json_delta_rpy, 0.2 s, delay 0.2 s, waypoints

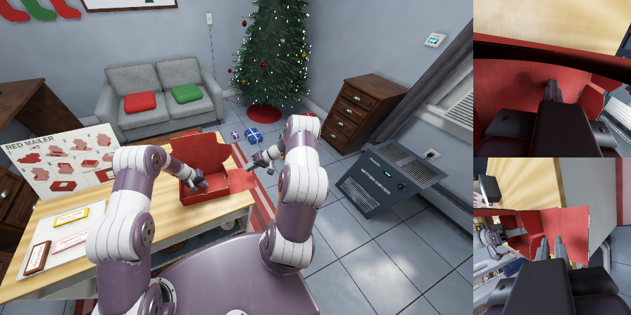R 461 -259 872, 24 67 -70, -1 -72 -69, 14. L 479 -31 813, -2 -46 -89, -7 -88 46, 0. Base. Head -21 49. Camera 15 -29 1547, 61 -23 -76, -36 -93 0

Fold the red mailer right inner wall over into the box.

{"right": {"position": {"x": -5.7, "y": -70.1, "z": -57.0}, "rotation": {"roll": -2.2, "pitch": -4.8, "yaw": -0.2}, "grip": 0.21}, "left": {"position": {"x": -3.9, "y": -1.1, "z": -11.4}, "rotation": {"roll": 0.5, "pitch": 0.2, "yaw": 0.1}}, "base": {"forward": -0.5, "left": 0.0, "turn_left": 0.0}}
